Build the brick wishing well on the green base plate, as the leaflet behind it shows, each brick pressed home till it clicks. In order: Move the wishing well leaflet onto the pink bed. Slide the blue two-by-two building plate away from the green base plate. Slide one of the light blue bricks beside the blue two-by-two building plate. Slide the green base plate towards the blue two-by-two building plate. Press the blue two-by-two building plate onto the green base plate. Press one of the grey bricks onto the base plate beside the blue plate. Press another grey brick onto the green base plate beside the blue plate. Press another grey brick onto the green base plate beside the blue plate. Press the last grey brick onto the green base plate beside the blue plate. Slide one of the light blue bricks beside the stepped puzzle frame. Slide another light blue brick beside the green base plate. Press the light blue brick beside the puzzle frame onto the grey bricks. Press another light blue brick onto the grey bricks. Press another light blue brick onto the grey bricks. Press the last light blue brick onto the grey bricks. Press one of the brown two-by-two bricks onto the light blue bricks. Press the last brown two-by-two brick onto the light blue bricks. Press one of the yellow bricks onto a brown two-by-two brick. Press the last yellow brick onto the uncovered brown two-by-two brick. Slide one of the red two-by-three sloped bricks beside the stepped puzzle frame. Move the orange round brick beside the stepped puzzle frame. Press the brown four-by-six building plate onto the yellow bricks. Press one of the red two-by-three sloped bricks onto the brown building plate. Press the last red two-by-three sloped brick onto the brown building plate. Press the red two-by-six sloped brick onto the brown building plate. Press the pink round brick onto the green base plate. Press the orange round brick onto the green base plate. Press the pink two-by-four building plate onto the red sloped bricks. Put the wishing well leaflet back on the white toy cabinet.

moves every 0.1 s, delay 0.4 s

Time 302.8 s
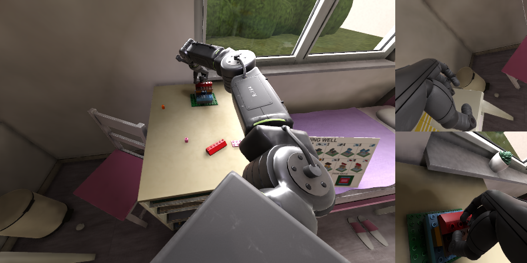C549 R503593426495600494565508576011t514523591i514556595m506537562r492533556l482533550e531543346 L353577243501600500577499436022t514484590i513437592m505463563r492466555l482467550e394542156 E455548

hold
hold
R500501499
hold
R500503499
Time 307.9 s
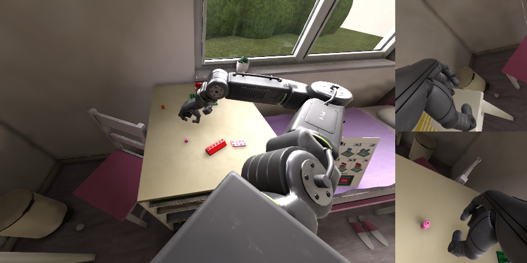C549 R492597348501600500404501529011t514523590i515556592m506537562r492533556l482533550e586556326 L353577243501600500577499436022t514484590i513437592m505463563r492466555l482467550e394542156 E455548

hold
hold
R501500499
hold
hold
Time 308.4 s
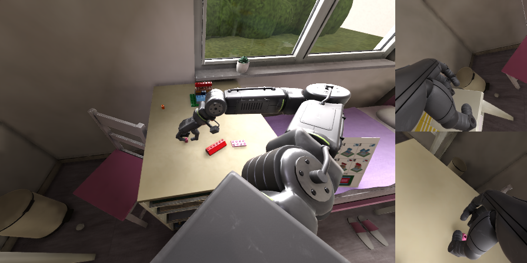C549 R490608334500600500400500496011t514523590i515556592m506537562r492533556l482533550e587556326 L353577243501600500577499436022t514484590i513437592m505463563r492466555l482467550e394542156 E455548

hold
hold
R501500500
hold
hold
R500499500
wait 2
B500500495
B499500482
B499499463
B498499448
B498499442
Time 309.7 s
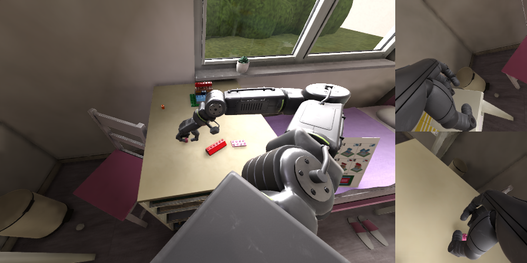C549 R490608334500600500400500496011t514523590i515556592m506537562r492533556l482533550e586556326 L353577243501600500577499436022t514484590i513437592m505463563r492466555l482467550e394542156 E455548

B498499445
R501500499 B498499456
B499500473
hold
hold
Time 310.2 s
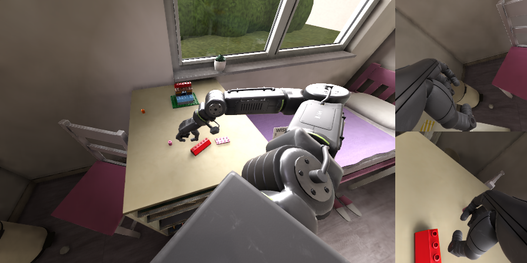C549 R490608334500600500400500496011t514523590i515556592m506537562r492533556l482533550e587556325 L353577243501600500577499436022t514484590i513437592m505463563r492466555l482467550e394542156 E455548

hold
hold
hold
R502501499t499496501i499503500
R502503499
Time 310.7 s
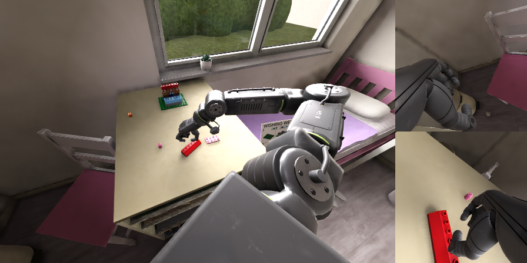C549 R491609334500600500400500496011t514523590i515556592m506537562r492533556l482533550e587556326 L353577243501600500577499436022t514484590i513437592m505463563r492466555l482467550e394542156 E455548

R502507499t500497500
R501509499
R501508499
hold
hold
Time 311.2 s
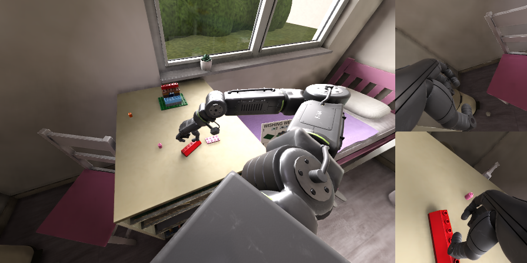C549 R491609334500600500400500496015t514520591i514558592m506537562r492533556l482533550e587556325 L353577243501600500577499436022t514484590i513437592m505463563r492466555l482467550e394542156 E455548

hold
R500505499500499500500t500503500i500497499
R500509498t501505500i501494499
R500511498i501495500
R500509498t500503500i500495500
R500505499t500502500i501495500
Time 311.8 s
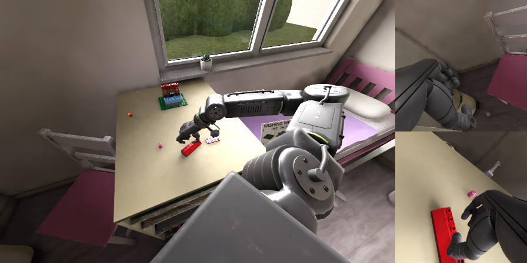C549 R491612334500600500400500496016t514519590i514559592m506537562r492533556l482533550e587556326 L353577243501600500577499436022t514484590i513437592m505463563r492466555l482467550e394542156 E455548

R500503500i501495500
R501502500t500502500i501495500
Rt500503500i500495500
R501500499t500503500i500495500
Rt500504500i501495500
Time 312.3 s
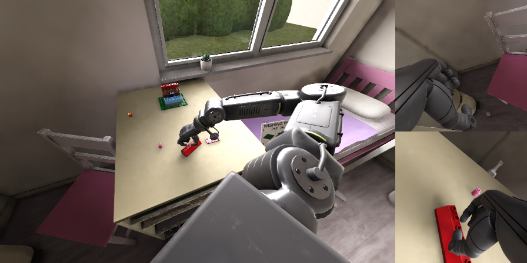C549 R491616333500600500400500495007t515525590i515552592m506537562r492533556l482533550e586556326 L353577243501600500577499436022t514484590i513437592m505463563r492466555l482467550e394542156 E455548

Rt500500499i500499499
R501498500t500503498i500497498m500500499r500500498l500500499
R501489503t500504497i500497497m500500497l500500498
R502477508500502500500t501505498i501496498r500500497
R503463517500504500500t501506498i501495497m500500497l501500498
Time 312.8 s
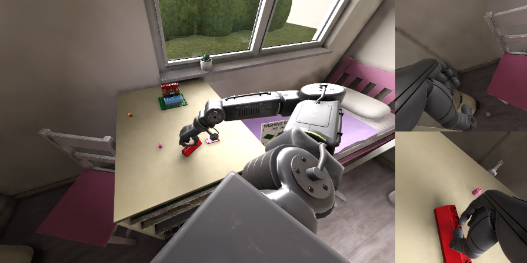C549 R491616334500600500400500495001t515527591i516545592m506537562r492533556l482533550e586556327 L353577243501600500577499436022t514484590i513437592m505463563r492466555l482467550e394542156 E455548

R504453528500507500500i501494497m500500497r500500498l501501498
R506449539500510500500r500500498
R507450547500512500500m500500497r500500498l500500498
R507456553500513500500
R508462557500514500500t500507497m500500498r500500498l500500498
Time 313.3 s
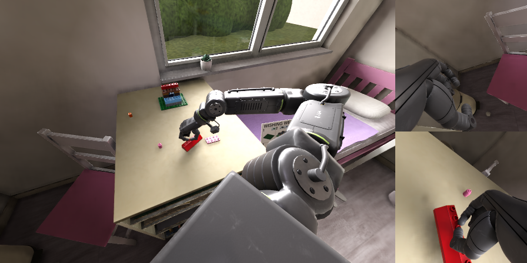C549 R491610336500600500400500497001t515528590i516545592m506537559r492533553l482533548e587556326 L353577243501600500577499436022t514484590i513437592m505463563r492466555l482467550e394542156 E455548

R508468561500516500500m500500498r500500498
R509473563501517500500
R509478566501517500500
R509483567501517500500t501507497m500501499r500501499l500501499
R510488568501517500500
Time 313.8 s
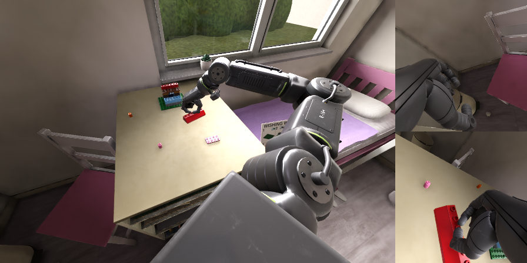C549 R494588359500600499401500516001t515528591i516545592m506537555r492533550l482534545e585554327 L353577243501600500577499436022t514484590i513437592m505463563r492466555l482467550e394542156 E455548

R510491569501516500500
R510495569501515499500
R509499569501515499500r500501499e463486518
R509503568502513499500e457487519
R509506566502512499500e450489519
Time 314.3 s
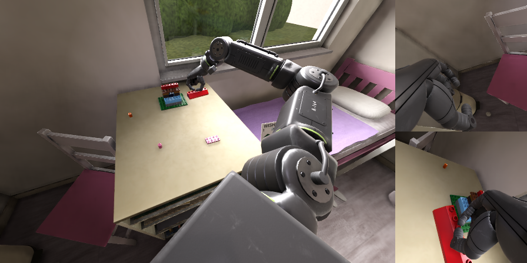C549 R498580388499600499408500540001t514528591i516545592m506538553r492534548l482535543e577549333 L353577243501600500577500436022t514484590i513437592m505463563r492466555l482467550e394542156 E455548

R508509556502509499500
R506511543502507499500
R504508525
hold
hold
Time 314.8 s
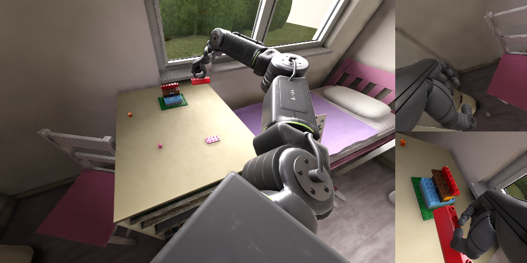C549 R502580417499600498418501557001t514528591i516545592m506538553r492535547l482535543e561543341 L353577243501600500577500436022t514484590i513437592m505463563r492466555l482467550e394542156 E455548

R501500500
R500500499501500500500
hold
R500500499
B500500501
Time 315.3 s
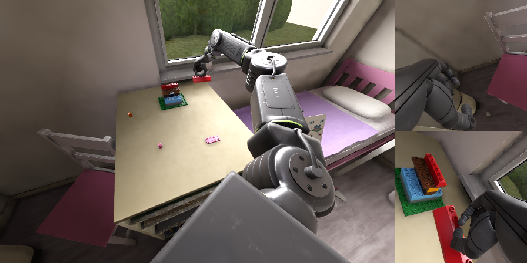C549 R503583426500600499420500561001t514528591i516545592m506538553r492535547l482535543e549544344 L353577243501600500577500436022t514484590i513437592m505463563r492466555l482467550e394542156 E455548

B500500511
B500501528
B500502545
B500502555
B499502555
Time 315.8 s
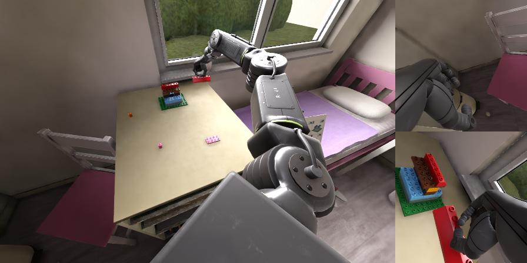C549 R503583426500600500420500561001t514528591i516545592m506538553r492535547l482535543e550544344 L353577243501600500577499436022t514484590i513437592m505463563r492466555l482467550e394542156 E455548

B499502546
B500501529
hold
hold
hold
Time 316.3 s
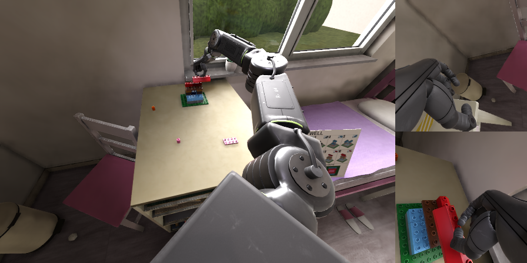C549 R503583426500600500420500561001t514528591i516545592m506538553r492535547l482535543e550544344 L353577243501600500577499436022t514484590i513437592m505463563r492466555l482467550e394542156 E455548

hold
hold
hold
hold
R501501498498503500500
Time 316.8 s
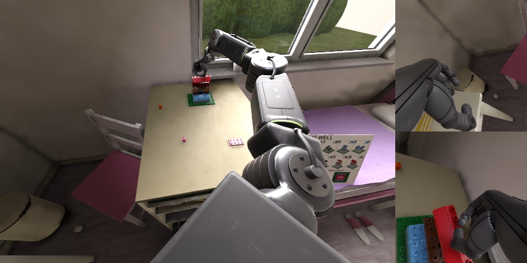C549 R503583426500600500420500561001t514528591i516545592m506538553r492535547l482535543e549544344 L353577243501600500577499436022t514484590i513437592m505463563r492466555l482467550e394542155 E455548

R501505497496506500500
R501514496496506500500
R501523497
R501522498
R501515500t502507497r500501499
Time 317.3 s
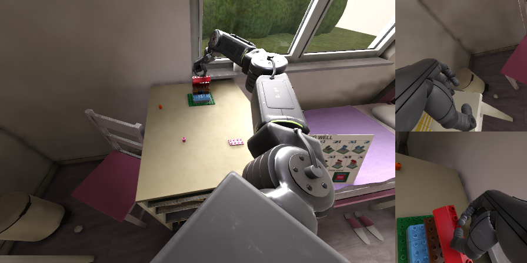C549 R503583425500600499421501562001t514528591i516545592m506538553r492535547l482535543e549544344 L353577243501600500577499436022t514484590i513437592m505463563r492466555l482467550e394542156 E455548

R501507500
R500502499
hold
hold
Rt501505498i501496498r499500500
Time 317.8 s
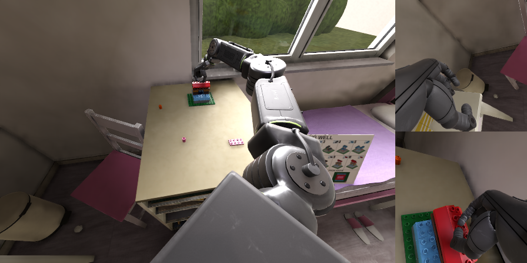C549 R503591425500600496424503565001t515528591i516545592m506538553r492535547l482535543e550547344 L353577243501600500577499436022t514484590i513437592m505463563r492466555l482467550e394542156 E455548

Rt500503499i500497499m500499501r500500502l500500501
Rm500499502
Rt500503498m500499503r500499503l501499502
R501498498
hold
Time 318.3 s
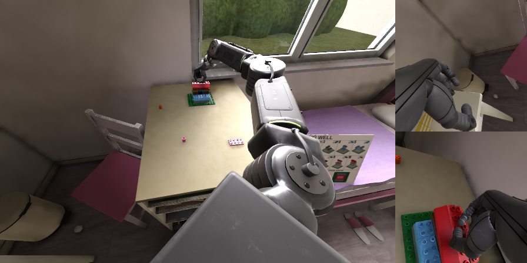C549 R503591425500600496424503565001t515528591i516545592m506538553r491536547l482535543e550547345 L353577243501600500577499436022t514484590i513437592m505463563r492466555l482467550e394542156 E455548

hold
hold
R500500499502498502500
R500500499504496505500
R501501499505494507500
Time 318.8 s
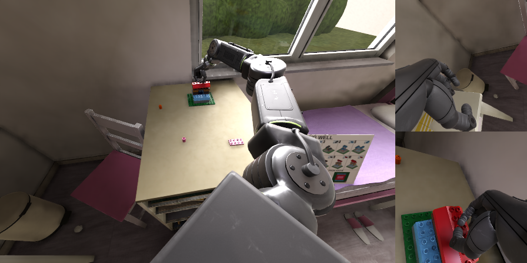C549 R503591425500600496424503565001t515528591i516545592m506537556r492535550l482534545e550547344 L353577243501600500577499436022t514484590i513437592m505463563r492466555l482467550e394542156 E455548

R501501499505493507500
R501500499
R500499499
R500499500501500501500
R500500500
R501501500
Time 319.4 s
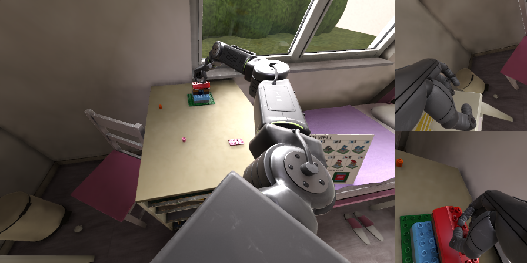C549 R503592425494600501421494560001t515528591i516545592m506537556r492535550l482534545e554549344 L353577243501600500577499436022t514484590i513437592m505463563r492466555l482467550e394542156 E455548

R502501500
R501500500
R499500500
R499500498
R499501496
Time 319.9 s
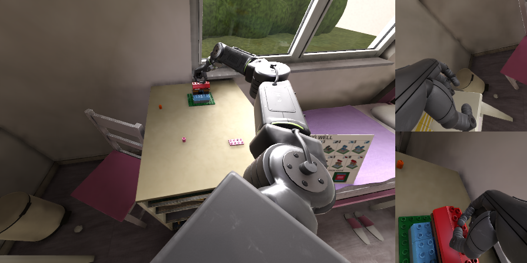C549 R503592426491600502420492559001t515528591i516545592m506537556r492535550l482534545e554549344 L353577243501600500577499436022t514484590i513437592m505463563r492466555l482467550e394542156 E455548

R501502497501500502500
R502505498502500503500t500503499i501496497m499500501r500500501l500500501
R503509499504500505500
R503512498504500506500t500504499i501495497m499500500r500500499l500501500
R503516497504500505500m500500499r500501498l500501499
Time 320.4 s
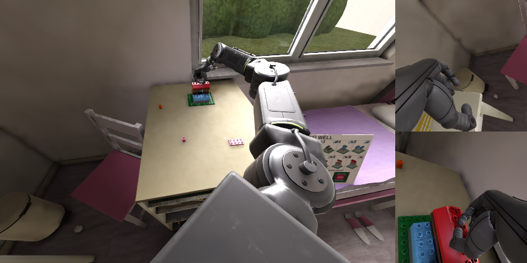C549 R503592426491600502420492559001t515528590i516545592m506537556r492535550l482534545e554549344 L353577243501600500577499436022t514484590i513437592m505463563r492466555l482467550e394542156 E455548

R504518497i501493497m500500498l500500498
R503518498501500501500t500505499m501500498r500501498l500500498
Rm500500498
R502511501499499498500m500501498l500501499
R501505502497499496500t501503501r500500499l500501499
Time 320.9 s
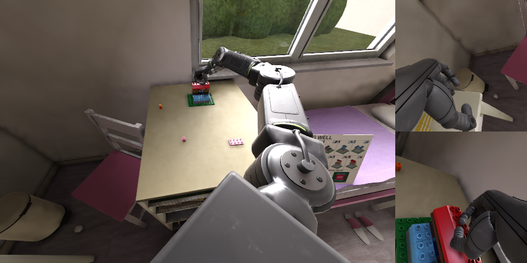C549 R503593426484598507421483559000t515529589i516547591m505537556r492535550l482534546e558552343 L353577243501600500577500436022t514484590i513437592m505463563r492466555l482467550e394542157 E455548

R500501503496499495500
R500498503495500494500
R500498502
Ri501493497
Rt500506498i501494497
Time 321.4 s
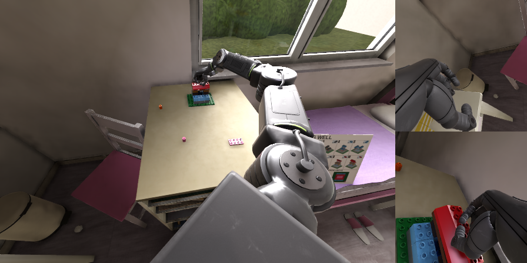C548 R503594426484598508421483558000t514530588i515548591m505538553r492536548l481535543e559552343 L353577243501600500577500436022t514484590i513437592m505463563r492466555l482467550e394542157 E455548

hold
hold
hold
hold
R501498499t500503499i500497499
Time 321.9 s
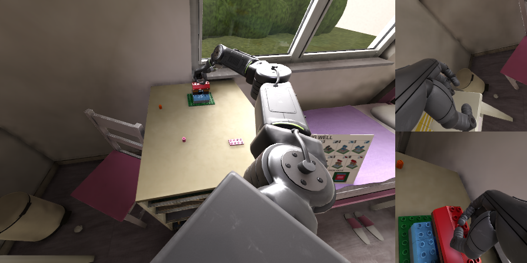C549 R503593425490599503420490559001t515528590i516546592m505538553r492536547l481535543e555550344 L353577243501600500577499436022t514484590i513437592m505463563r492466555l482467550e394542156 E455548

R501497499t500500499i500499500
R501495499t500499500i500501500
R501493500500501500500t500498500i500502500
R505494502501507499500t500497500i499504499
R509496504501514499500t500492500i499510499m500499504r500499504l500500502e510494495
R513498505502520499500t499487500i498514499m500498506r500499503l501498504e515492494
R515498506502522500500t499489502i498513500m500499506r500498504l501497504
R515499506502522500500t499494500i499508500m500500505r500499504l501499504
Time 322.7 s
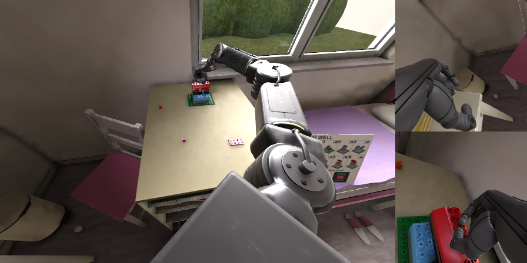C549 R503592426490599503420490560003t514527590i515547592m505538553r492536547l481535543e555550343 L353577243501600500577499436022t514484590i513437592m505463563r492466555l482467550e394542156 E455548

R514499505502521500500t500499500
R509502503502515499500m500500502r500501503l500500502
R505504501r500500502
R502508499m500500501l500500501
R501512498l500500501
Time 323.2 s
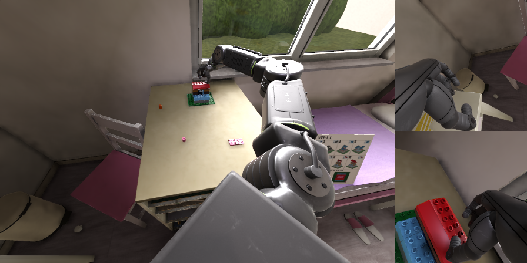C549 R509591429493599508441489580023t513515591i513563592m505536560r492534553l482533548e561547341 L353577243501600500577499436022t514484590i513437592m505463563r492466555l482467550e394542156 E455548

R501515497
R501518498t500499501
R502519499
Rt502496503
R501512502t503495503
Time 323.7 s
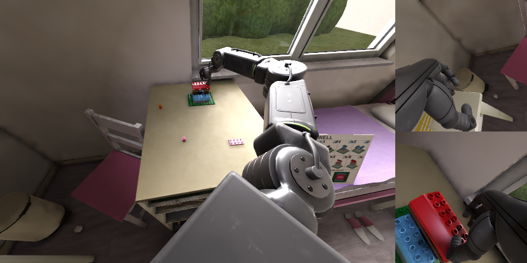C549 R511593429494599510449488585022t513516589i513563591m505536562r492534555l482533550e563547341 L353577243501600500577500436022t514484590i513437592m505463563r492466555l482467550e394542156 E455548

R501507504t504493504
R501503504t505492504
R500499504t505492504
R500498502
R500496501t504494503
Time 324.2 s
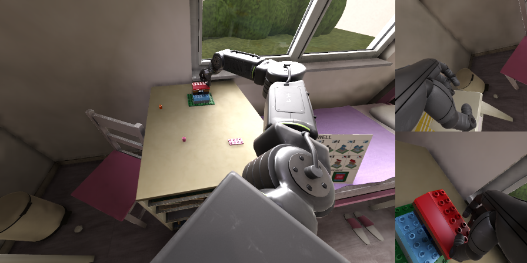C548 R511594430495599510449489585018t511519588i513563591m505536562r492534555l482533550e562548342 L353577243501600501577500436022t514484590i513437592m505463563r492466555l482467550e394542158 E455548

R501494500
R501491499t502497502
Rt500500501
Rt498504498
Rt497504498
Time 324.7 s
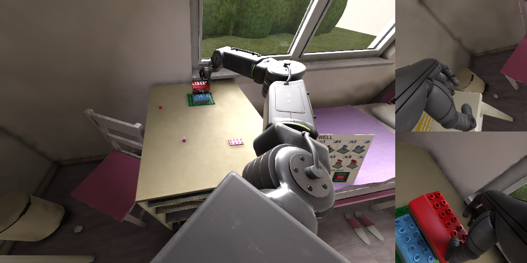C549 R510592429495599510449489585025t515512592i513563591m505536562r492534555l482533550e562547341 L353577243501600500577499436022t514484590i513437592m505463563r492466555l482467550e394542156 E455548

Rt498503498
R500499499t499502499
R498499498500499501500i501497500
R490499496500492501500t500504500i501495500
R480500492500485501500
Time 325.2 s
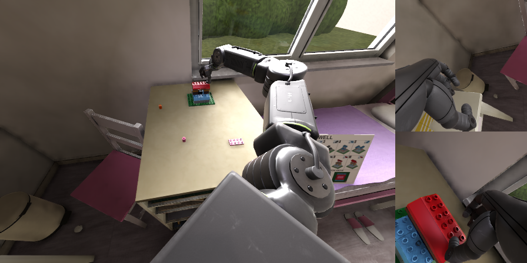C549 R511591429494599510449488585024t514514591i513563591m505536562r492534555l482533550e562547341 L353577243501600500577499436022t514484590i513437592m505463563r492466555l482467550e394542156 E455548

R473500490501480500500t500503500i500495500
R470500489500479500500t501503500
R469500489500478501500t501503500e479499507
R471501490500479501500t500503500e477501508
R480502493500485501500t500500499i500499500
R490504496t500502498i501495498m500500499r500500499l500500499
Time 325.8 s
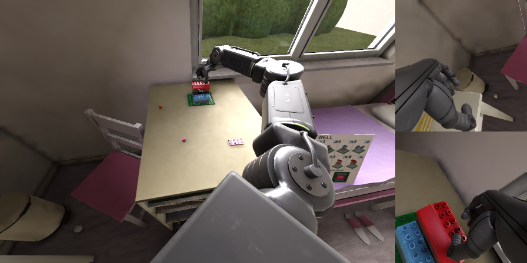C549 R505591428492599509438488577017t514518591i514558591m505536562r492534555l482533550e560548342 L353577243501600500577499436022t514484590i513437592m505463563r492466555l482467550e394542156 E455548

R498508497t500501500i500499500m500500501r500500501l501500500
R501511498t500502500i500498500m500501500r499500500
R502514497i499502501m500500501r500500501
R502516498i500502500
R501517499
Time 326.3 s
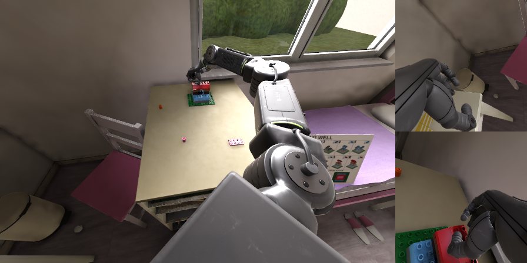C549 R495592424490599507420488559012t514521590i515555591m505536562r492534555l482533550e553548344 L353577243501600500577499436022t514484590i513437592m505463563r492466555l482467550e394542156 E455548

Rt502497504
R500509502t503495506
R499504503t503494507
R499500503500500500500t504493508
R499498502t503493507
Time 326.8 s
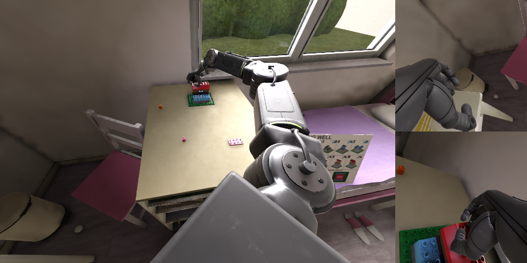C548 R494595425489599507420487558007t513527585i515556591m505536563r492534556l483533550e553550345 L353577243501600501577500436022t514484590i513437592m505463563r492466555l482467550e394542157 E455548

R500497501t503493506
R500496500t503494506
R501494499
R501492499
R501493499t501497502
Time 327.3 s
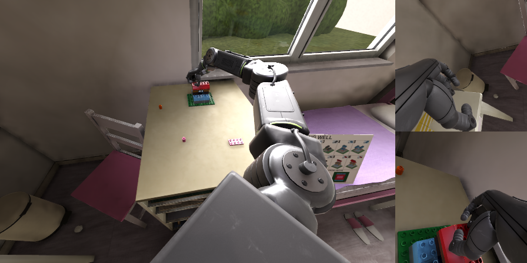C549 R494594425490599507420488558010t514524589i515556591m505536563r492534556l483533550e553550345 L353577243501600500577499436022t514484590i513437592m505463563r492466555l482467550e394542156 E455548

Rt499501499
Rt498504496
Rt498504496
hold
R502499499500501500500t499497499i499504500
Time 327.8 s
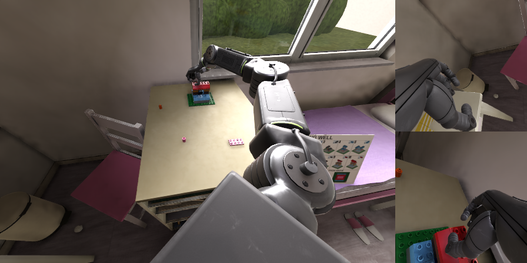C549 R494592424490599507420488558015t517519595i515556591m505536563r492534556l483533550e553549344 L353577243501600500577499436022t514484590i513437592m505463563r492466555l482467550e394542156 E455548

R511500502500507500500t499493500i499508500
R521500505500514500500t499493500i499507500
R529500508500520500500
R532500508500522500500
R532500508500522500500
